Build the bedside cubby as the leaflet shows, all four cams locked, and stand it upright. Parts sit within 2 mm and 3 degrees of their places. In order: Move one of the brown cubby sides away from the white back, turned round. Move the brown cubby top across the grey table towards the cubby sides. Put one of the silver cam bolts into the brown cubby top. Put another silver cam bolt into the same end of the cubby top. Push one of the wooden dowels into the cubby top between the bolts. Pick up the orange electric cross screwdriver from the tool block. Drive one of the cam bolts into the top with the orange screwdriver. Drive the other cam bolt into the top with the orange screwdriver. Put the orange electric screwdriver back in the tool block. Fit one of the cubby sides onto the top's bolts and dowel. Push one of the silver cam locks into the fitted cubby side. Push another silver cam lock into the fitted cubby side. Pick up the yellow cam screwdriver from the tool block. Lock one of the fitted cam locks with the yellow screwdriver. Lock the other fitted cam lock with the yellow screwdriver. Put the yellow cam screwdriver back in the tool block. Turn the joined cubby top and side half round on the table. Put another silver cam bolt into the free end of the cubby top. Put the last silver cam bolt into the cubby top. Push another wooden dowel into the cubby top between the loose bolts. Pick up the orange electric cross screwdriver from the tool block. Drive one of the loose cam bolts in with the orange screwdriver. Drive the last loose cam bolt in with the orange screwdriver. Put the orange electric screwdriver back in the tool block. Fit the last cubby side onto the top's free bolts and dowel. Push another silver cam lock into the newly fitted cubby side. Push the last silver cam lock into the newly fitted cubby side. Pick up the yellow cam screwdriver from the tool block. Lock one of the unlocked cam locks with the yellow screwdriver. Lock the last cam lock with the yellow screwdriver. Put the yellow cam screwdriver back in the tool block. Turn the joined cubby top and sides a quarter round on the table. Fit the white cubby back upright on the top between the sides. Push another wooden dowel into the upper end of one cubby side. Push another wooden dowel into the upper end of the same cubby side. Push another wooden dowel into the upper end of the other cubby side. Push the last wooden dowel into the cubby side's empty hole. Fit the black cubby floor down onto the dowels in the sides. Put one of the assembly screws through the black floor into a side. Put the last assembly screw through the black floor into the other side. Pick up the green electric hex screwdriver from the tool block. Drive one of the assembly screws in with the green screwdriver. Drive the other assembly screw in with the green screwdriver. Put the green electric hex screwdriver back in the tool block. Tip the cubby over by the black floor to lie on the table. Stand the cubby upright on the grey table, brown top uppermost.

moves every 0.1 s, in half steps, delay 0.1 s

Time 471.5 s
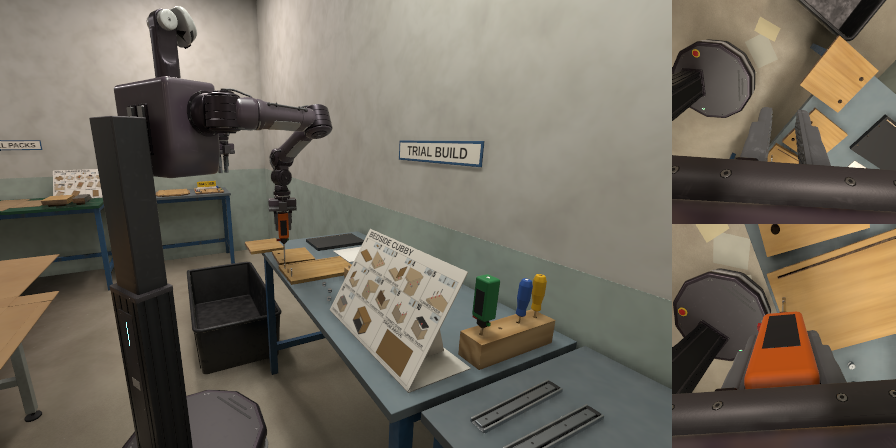C513 R445587596500600500598500519042e483481544 L370533652500600500558500582022e301454631

hold
hold
R501516494
hold
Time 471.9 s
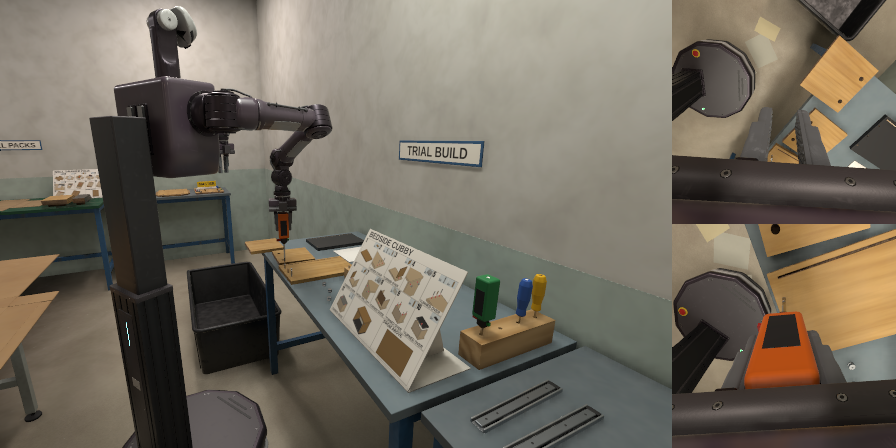C513 R445587596500600500598500519042e483482544 L370533652500600500558500582022e301454631

R501516494
hold
R502518496
hold
